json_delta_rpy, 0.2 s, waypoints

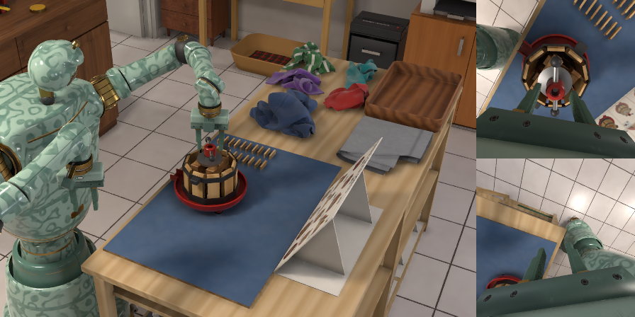R 372 -181 242, 0 0 -100, -83 -56 0, 40. L 490 268 203, -1 1 -100, 91 41 -1, 56. Base. Camera 1311 -1154 1297, -37 73 -57, 89 46 1

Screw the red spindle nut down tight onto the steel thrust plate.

{"right": {"position": {"x": 0.1, "y": -0.2, "z": -0.1}}, "left": {"position": {"x": -0.6, "y": 0.1, "z": -11.1}, "rotation": {"roll": 0.0, "pitch": 0.0, "yaw": 0.2}}, "base": {"forward": 0.0, "left": -0.1, "turn_left": 0.0}}
